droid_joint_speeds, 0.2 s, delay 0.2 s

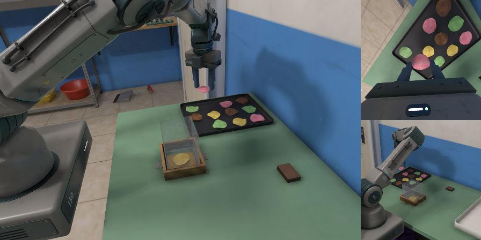R joints 9 57 63 86 -54 70 16, 576 267 121, 1 0 -100, 73 -68 1, 48. Torso joints 503. Base. Camera 389 -451 451, 11 84 -53, 98 -18 -9

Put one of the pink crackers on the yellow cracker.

[0.60, -0.33, 0.18, 0.63, 0.13, -0.18, 0.17, 0.57, -0.001, 0.000, 0.000, 0.00]
